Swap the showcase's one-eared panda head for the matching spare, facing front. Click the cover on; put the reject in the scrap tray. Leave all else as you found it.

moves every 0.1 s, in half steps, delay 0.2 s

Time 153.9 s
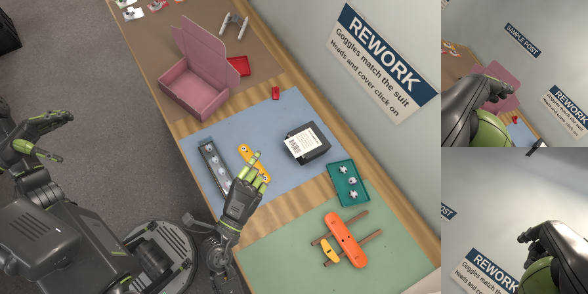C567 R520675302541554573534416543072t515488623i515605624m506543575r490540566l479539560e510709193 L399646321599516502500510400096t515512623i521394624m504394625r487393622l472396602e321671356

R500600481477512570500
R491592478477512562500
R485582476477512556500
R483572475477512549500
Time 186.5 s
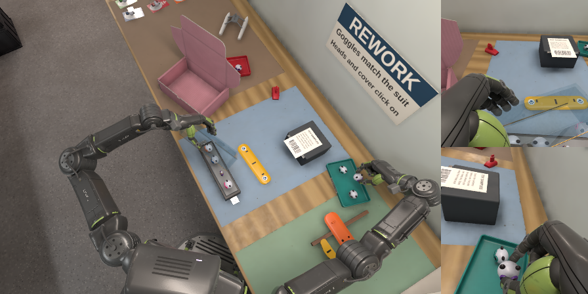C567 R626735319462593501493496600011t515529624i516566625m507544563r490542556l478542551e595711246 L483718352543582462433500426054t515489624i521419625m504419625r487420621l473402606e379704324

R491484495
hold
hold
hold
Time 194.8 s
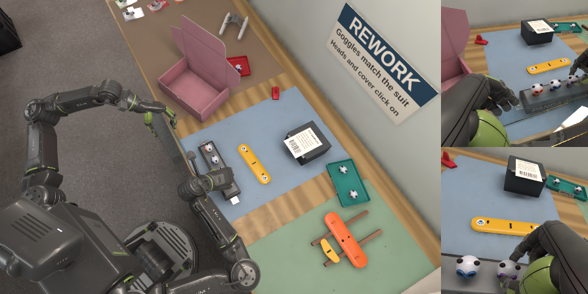C567 R497742326497592538598496518011t517530624i516566625m507545563r490543556l478542551e511721240 L444718362528582449412500452054t516489624i521419625m504419625r488420621l473402606e338704371

hold
R497514497498500499500t501527490i504471489m500500501r500500501
R497520497497500497500t503537483i507462481
R495526496495500496500t503538482i506461480
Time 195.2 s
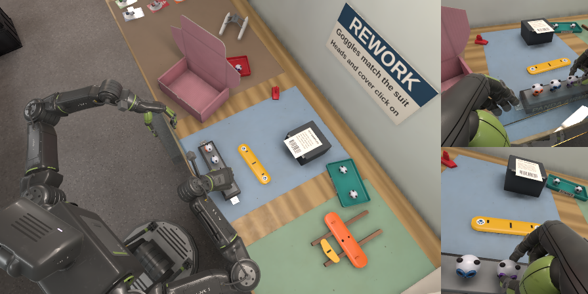C567 R497742326497592538598495518011t517530624i517566625m507545563r490543556l478542551e511721240 L444718362528582449412500452054t516489624i521419625m504419625r488420621l473402606e338704371

R494532498495500496500t502537482r500501500
Rt503537481m500500499
Rt503537482
R501526496
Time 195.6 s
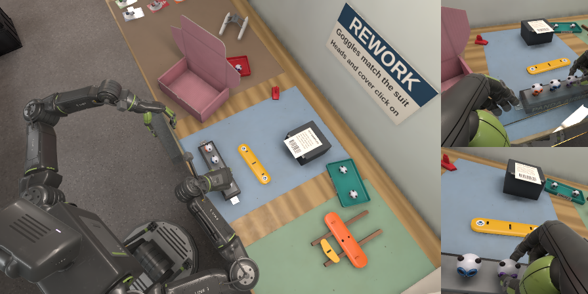C567 R497743326501592538598491518009t517532623i515568625m507545563r490543556l478542551e511721241 L444718362528582449412500452054t516489624i521419625m504419625r488420621l473402606e338704371

R501520498
R501514498
R501510498
R501510498
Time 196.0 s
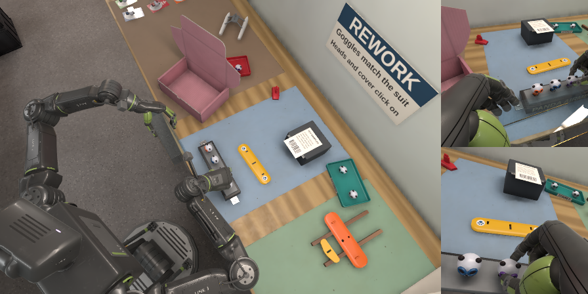C567 R497742326501593537598492518009t517532623i515567625m507545562r490543556l478542551e511721242 L444718362528582449412500452054t516489624i521419625m504419625r488420621l473402606e338704371

hold
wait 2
R501506498t501520493i504478493
R501504498t499500500i500499500
R501502498t500498500i500502500
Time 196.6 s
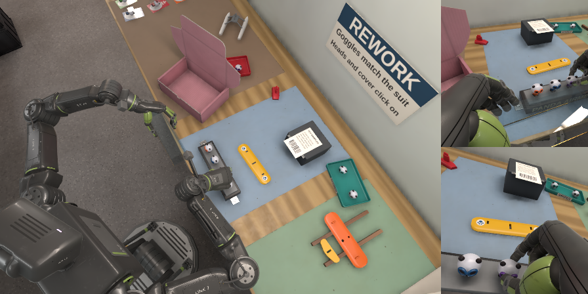C567 R497742326501593537598492518009t517532623i515567625m507545562r490543556l478542551e511721242 L444718362528582449412500452054t516489624i521419625m504419625r488420621l473402606e338704371

Rt500497500i499504500
R501498496t500490500i500508500m500499503r500499502l500499501
Rt499488500i500509500m500499506r500498506l500500503 Lt502457488
R499494497t498491500i500505500r500499504l500499503
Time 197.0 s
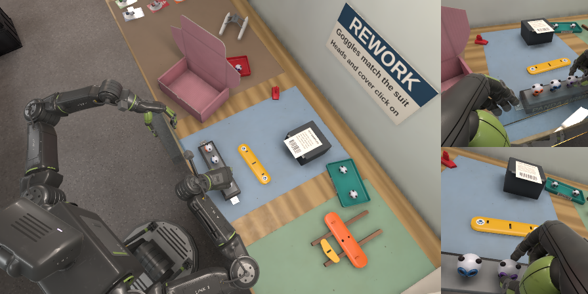C567 R497743326500593536598493518017t517527624i514572625m507544563r490543557l478542551e511721242 L444718363528582449412500452054t516489624i521419625m504419625r488420621l473402606e338704371

Rt498497500i500499500m500500506r500497504l501498506
R499496497i500497500m500500506r500498504
Rr500499504l500500503
R501496496r500500502l500500502 L501498496
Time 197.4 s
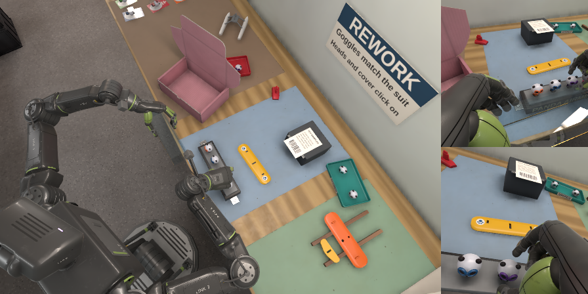C567 R497742326500593536598493518027t515518624i515576625m507543570r490540562l478540556e511721242 L444718362528582449412500452054t515489624i521419625m504419625r488420621l473402606e338704371

R501482496m500500501r500501502 L515498488
R502464494 L532498479
R507446479e510460489 L556498466503502499500
R516436459e515436467 L576498456
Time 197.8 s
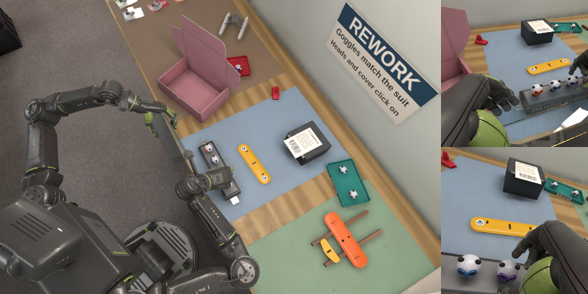C567 R497740326500593536598493518026t515519624i515575625m507543574r490540566l478539559e511719243 L446718361528582449412500452054t515489624i521419625m504419625r488420621l473402606e341704371

R528448434e520432433 L589498448502504501500
R535466415e520456408 L592496446504504499500
R539480403 L592502444
R535476406 L589494448503502499500
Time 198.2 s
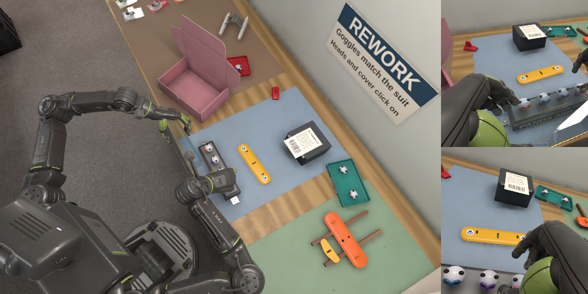C567 R501729316500593536598493517026t515519624i515575625m507543574r490541566l478539559e515707229 L463718353527582450411501454054t515489624i521419625m504419625r488420621l473402606e359702373

R534478412 L589498449503502499500
R531480420 L586504451503502499500
R524486441 L573528459503502499500
R513490462 L553552469
